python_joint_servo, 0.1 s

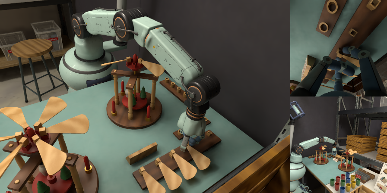R joints -8 59 43 -1 72 6, 646 92 844, -5 1 -100, 100 3 -5, 31, tips 0 29 102, 18 10 147, -18 10 147. Torso joints 236. Base. Camera 958 -308 1432, -65 44 -62, 53 84 4
arm.servo_j([-0.133, 1.023, 0.749, -0.011, 1.250, 0.111])
arm.gripper.move(0.031)
arm.move_thumb(0.000, 0.029, 0.102)
arm.move_index(0.018, 0.010, 0.147)
arm.move_middle(-0.018, 0.010, 0.147)
torso.move(0.236)
base.move(0.000, 0.000, 0.000)

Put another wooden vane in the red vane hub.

arm.gripper.move(0.025)
arm.move_index(0.010, 0.005, 0.147)
arm.move_middle(-0.010, 0.006, 0.147)
